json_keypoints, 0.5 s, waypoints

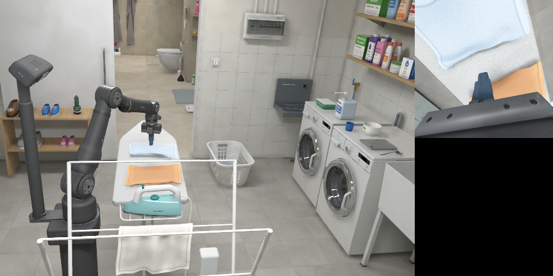R 361 500 991, 0 1 -100, 97 -25 0, 0. Camera 296 -1569 1928, 17 90 -39, 98 -16 7
{"arm": {"points": [361.4, 499.1, 1111.3, 351.6, 502.7, 991.3, 370.9, 497.6, 991.3]}}

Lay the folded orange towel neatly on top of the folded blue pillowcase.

{"arm": {"points": [350.4, 536.9, 1090.8, 321.2, 544.8, 970.8, 379.2, 529.6, 970.7]}}
